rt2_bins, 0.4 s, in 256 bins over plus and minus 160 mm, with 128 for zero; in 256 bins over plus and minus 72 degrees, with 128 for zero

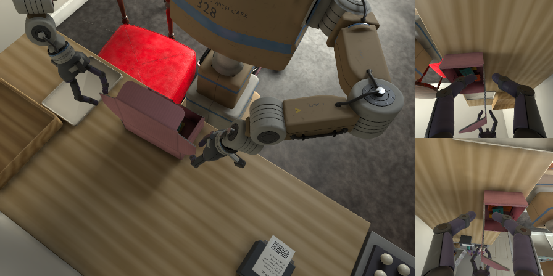R 430 -247 168, 4 45 -89, -100 2 -3, 30, tips 0 -24 146, 0 23 147. L 436 100 169, 3 -45 -89, 100 -2 5, 31, tips 0 23 146, 0 -24 146. Base. Camera 698 216 945, -37 -13 -92, -48 88 6

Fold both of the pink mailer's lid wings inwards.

0 129 138 128 128 129 127 230 128 133 128 128 125 128 128 118 128 128 129 128 225 128 124 128 128 130 128 128 128 128
